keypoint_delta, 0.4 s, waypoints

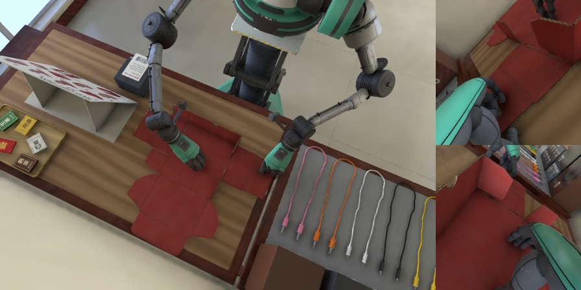R -69 959 301, 1 100 -1, 82 -1 -57, 88, tips 14 -7 124, 20 97 126, 3 95 124, -12 97 122, -28 96 106. L 220 975 267, -3 100 -4, 64 5 77, 29, tips 16 -16 107, 16 -78 108, 6 -43 74, -10 -41 66, -22 -39 59. Base. Camera 975, 3 94 34, 100 -3 0

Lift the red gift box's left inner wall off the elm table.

R500515499503499501496502507t501505501i501499500m501502502r500500500l500501499 L499508495497500496503500503t501500500i500500500m500500501r500500500l500500501 B500500499
